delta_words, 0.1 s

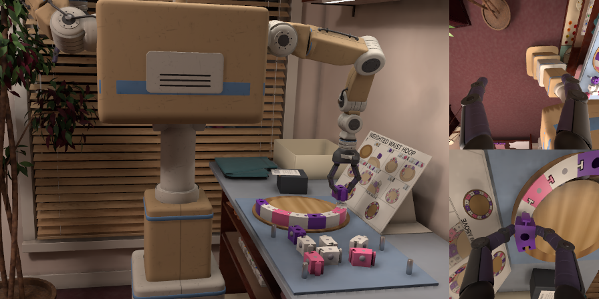R 431 516 1617, -1 100 0, -100 -1 -8, 28, tips 0 -21 145, 0 23 146. L -455 101 1563, 0 100 0, 98 0 21, 126, tips 0 75 146, 0 -74 147. Base. Camera 1390, 1 23 97, 100 -4 0

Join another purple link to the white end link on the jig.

R right 5 down 8 away 29 tipaway 0 close 14t500529486i500457476 L right 0 B500500500
